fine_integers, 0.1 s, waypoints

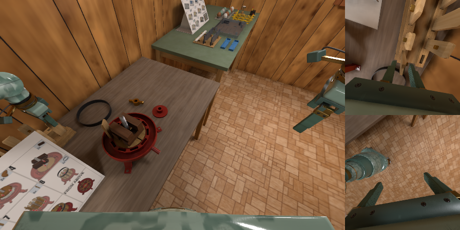R 365 -371 323, 1 1 -100, 70 -71 0, 110. L 462 543 125, 0 0 -100, 36 93 0, 34. Base. Camera 126 1 631, 61 1 -80, 1 -100 0
36509,-37099,32313,-29023,-11958,-184,11000,46184,54272,12519,5720,30870,64,3374,0,0,0

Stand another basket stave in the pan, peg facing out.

36489,-37117,32336,-29008,-12016,-188,11000,46168,54301,12648,5760,30847,174,0,5,-6,-7
